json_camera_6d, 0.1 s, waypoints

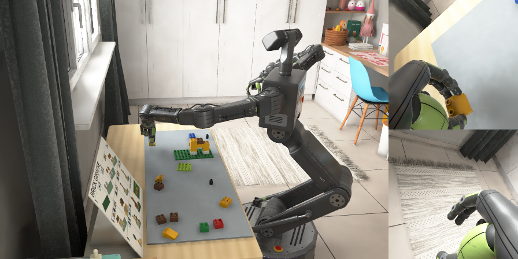R 395 -230 2573, -2 92 38, -80 -25 55, 50, tips 15 14 124, 24 79 125, 6 79 126, -10 40 66, -21 39 60. L -214 62 1953, -1 92 39, 12 39 -91, 25, tips 15 -26 124, 24 -67 125, 6 -67 125, -10 -40 61, -21 -40 55. Base. Camera 911, 1 -92 -40
{"right": {"position": [0.395, -0.230, 2.573], "rotation": [-0.602, 0.295, -0.742, -0.798, -0.248, 0.549], "gripper": 0.050, "thumb": [0.015, 0.014, 0.124], "index": [0.024, 0.079, 0.125], "middle": [0.006, 0.079, 0.126], "ring": [-0.010, 0.040, 0.066], "little": [-0.021, 0.039, 0.060]}, "left": {"position": [-0.214, 0.062, 1.953], "rotation": [0.992, -0.041, 0.117, 0.124, 0.393, -0.911], "gripper": 0.025, "thumb": [0.015, -0.026, 0.124], "index": [0.024, -0.067, 0.125], "middle": [0.006, -0.067, 0.125], "ring": [-0.010, -0.040, 0.061], "little": [-0.021, -0.040, 0.055]}, "base": [0.000, 0.000, 0.000]}

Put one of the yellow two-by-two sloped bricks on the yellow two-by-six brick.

{"right": {"position": [0.394, -0.230, 2.573], "rotation": [-0.602, 0.290, -0.744, -0.798, -0.240, 0.552], "gripper": 0.049, "thumb": [0.014, 0.014, 0.124], "index": [0.024, 0.078, 0.125], "middle": [0.006, 0.079, 0.126], "ring": [-0.010, 0.040, 0.066], "little": [-0.021, 0.039, 0.060]}, "left": {"position": [-0.214, 0.061, 1.953], "rotation": [0.992, -0.043, 0.120, 0.128, 0.394, -0.910], "gripper": 0.012, "thumb": [0.018, -0.055, 0.113], "index": [0.022, -0.053, 0.120], "middle": [0.006, -0.052, 0.119], "ring": [-0.010, -0.041, 0.057], "little": [-0.021, -0.040, 0.053]}, "base": [0.000, 0.000, 0.000]}
